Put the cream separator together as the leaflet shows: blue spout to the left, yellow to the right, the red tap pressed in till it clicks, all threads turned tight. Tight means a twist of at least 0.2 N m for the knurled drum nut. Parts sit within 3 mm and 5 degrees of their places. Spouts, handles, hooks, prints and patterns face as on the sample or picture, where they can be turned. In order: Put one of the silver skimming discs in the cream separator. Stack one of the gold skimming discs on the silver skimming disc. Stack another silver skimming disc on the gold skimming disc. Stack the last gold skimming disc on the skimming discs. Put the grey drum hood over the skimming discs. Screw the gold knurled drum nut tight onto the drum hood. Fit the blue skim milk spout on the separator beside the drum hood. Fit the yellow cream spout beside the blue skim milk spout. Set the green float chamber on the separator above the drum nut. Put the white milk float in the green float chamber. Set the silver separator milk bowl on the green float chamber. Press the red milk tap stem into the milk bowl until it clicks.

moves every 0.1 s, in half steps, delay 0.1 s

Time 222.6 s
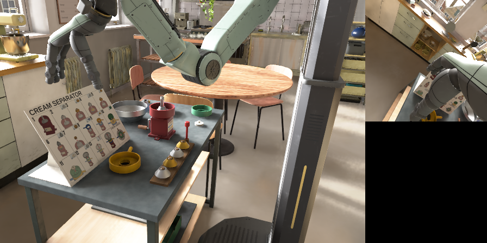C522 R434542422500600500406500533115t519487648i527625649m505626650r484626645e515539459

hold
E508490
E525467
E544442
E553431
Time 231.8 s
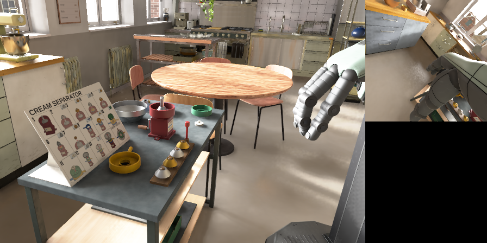C522 R566542360500600500400500492115t519487648i527625649m505626650r484626645e623539428

B503500452
R500498502 B504500449
B504500446
B504500443
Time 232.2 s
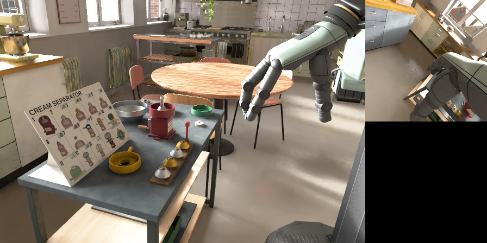C522 R545542379500600500400500508115t519487648i527625649m505626650r484626645e611539437

B505500440
B505500438
B505500436
R501500502 B505500434
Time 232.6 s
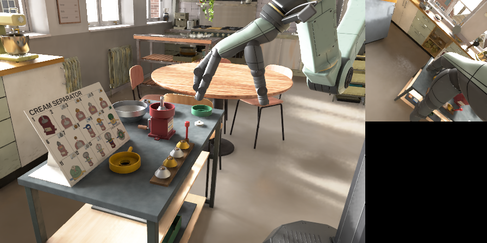C522 R523542406500600500403500526115t519487648i527625649m505626650r484626645e599539451

B505500433
B505500431
B505500430
B506500430
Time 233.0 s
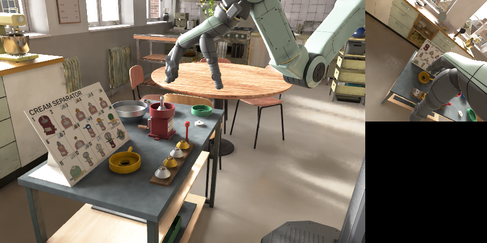C522 R504542440500600500411500545115t519487648i527625649m505626650r484626645e588539469

B506500430
B505500429
B505500430
B505500431
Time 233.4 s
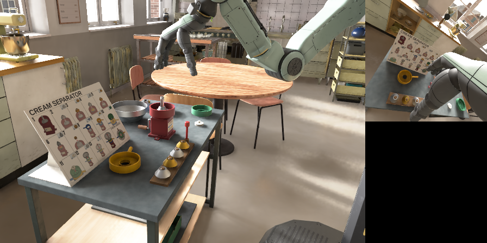C522 R494543479500600500423500564115t519487648i527625649m505626650r484626645e582539489

B505500432
B505500433
B506500434
B505500436
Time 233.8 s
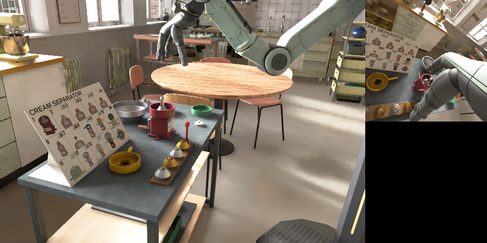C522 R491542518500600500438500578115t519487648i527625649m505626650r484626645e580539509

B505500439
B505500442
B504500445
B504500448
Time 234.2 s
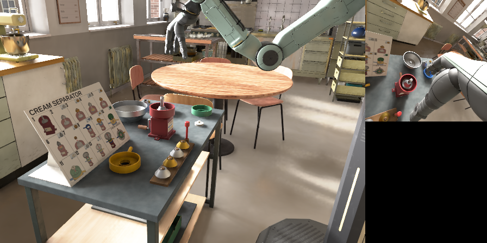C522 R496542552500600500453500588115t519487648i527625649m505626650r484626645e581539527

B504500451
B504500454
R500500500 B503500458
B503500462
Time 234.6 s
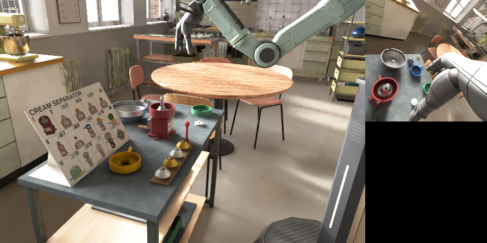C522 R503542576500600500465500594115t519487648i527625649m505626650r484626645e584539538

B503500467
R499498498 B503500471
B502500475
B501500479
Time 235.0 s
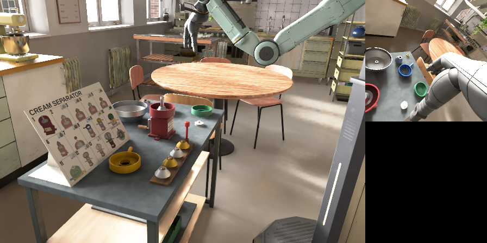C522 R512542596500600500476500597115t519487648i527625649m505626650r484626645e588539549

R500500498 B501500484
R501500496 B501500489
B501500494
hold
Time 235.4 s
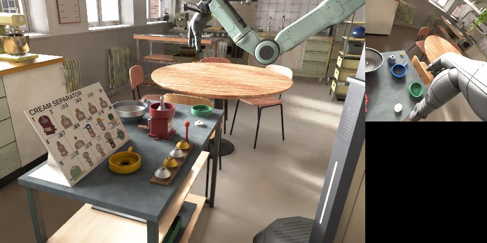C522 R516542602500600500481500598115t519487648i527625649m505626650r484626645e589539552

B502500504
B505500511
B509500518
B513500524
